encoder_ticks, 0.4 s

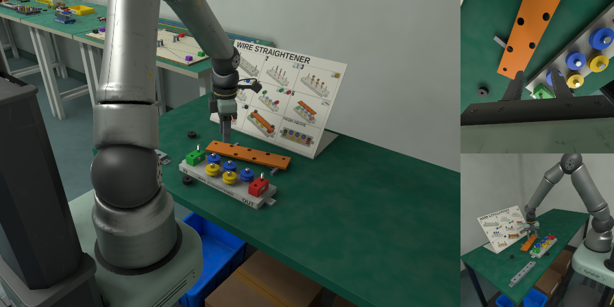R joints -41 29 -27 116 20 39 41, 471 145 99, 0 0 -100, -65 -76 0, 45. Torso joints 483. Base. Camera -244 -451 627, 66 53 -54, 63 -77 1
1585,2383,1743,3363,2280,2497,2518,45,483,0,0,2048

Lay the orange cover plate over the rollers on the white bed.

1615,2485,1670,3267,2384,2542,2729,45,483,0,0,2048
